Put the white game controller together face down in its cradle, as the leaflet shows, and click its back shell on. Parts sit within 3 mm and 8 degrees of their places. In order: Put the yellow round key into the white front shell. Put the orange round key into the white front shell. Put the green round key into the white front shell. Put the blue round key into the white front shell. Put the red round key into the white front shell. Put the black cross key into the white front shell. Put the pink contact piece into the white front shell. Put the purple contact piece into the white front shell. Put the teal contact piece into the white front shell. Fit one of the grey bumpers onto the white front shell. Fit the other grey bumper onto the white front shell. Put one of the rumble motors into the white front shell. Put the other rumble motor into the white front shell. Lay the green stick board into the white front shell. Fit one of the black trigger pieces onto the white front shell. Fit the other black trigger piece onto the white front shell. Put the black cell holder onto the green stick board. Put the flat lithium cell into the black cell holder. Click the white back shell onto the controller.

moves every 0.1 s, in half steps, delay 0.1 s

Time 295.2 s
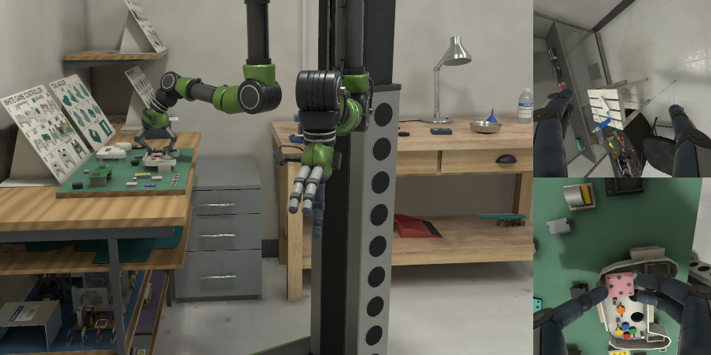C515 R409610730500600500600500506033t500475630i512524631m488525631e496556680 L520590501483581444526559577126t500575645i512426647m488426647e550556598

hold
hold
hold
hold
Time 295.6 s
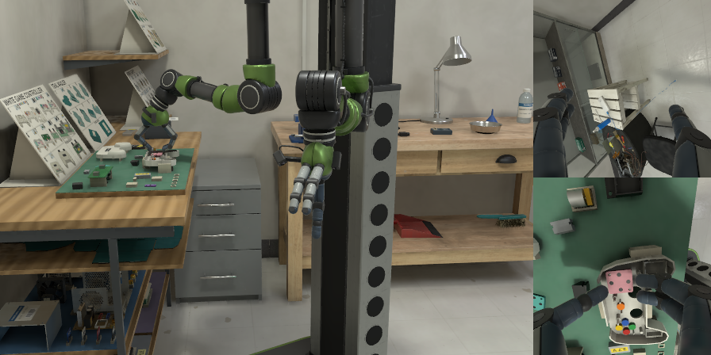C515 R409608730500600500600500506033t500474630i512524631m488525631e496556680 L520590501483581444526559577126t500575645i512426647m488426647e550556598

R503486486500492500500t500504500i500496500m500495500
R504474466500484500500t500505500i500495500
R508470432500468500500t500505500i500495500m500495500
R511474400500452500500t500501500i500499500m500499500
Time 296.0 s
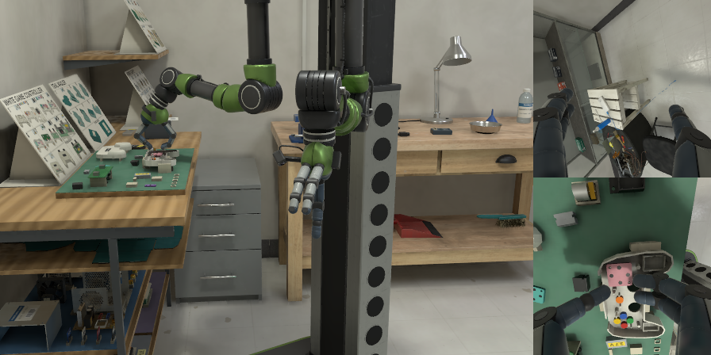C515 R410605727500600500599500511025t500478630i512520631m488521631e497556680 L520590501483581444526559577126t500575645i512426647m488426647e550556598

R515484375498434500500t500503499i500498499m500497499
R517490363498422500500t500503500i500498500m500497500
R517496361498412500500t500502499i500498499m500498499
R515498361498408500500t500501500i500499500m500499500
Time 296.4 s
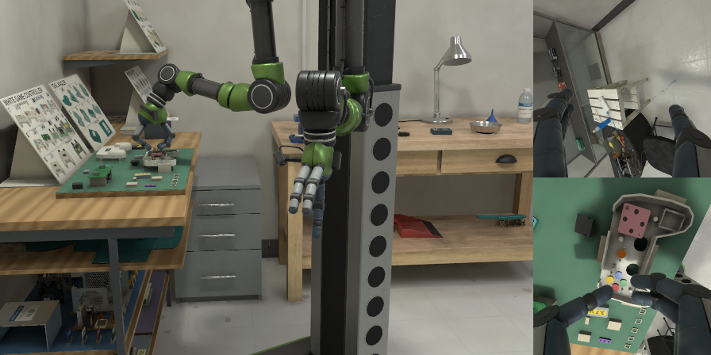C515 R412603704500600501585499552019t500482629i512518630m488518630e505555677 L520590501483581444526559577126t500575645i512426647m488426647e550556598

R515500363498406500500i500499500
R515500363496406500500
R515504361496408500500
R515514359496410500500
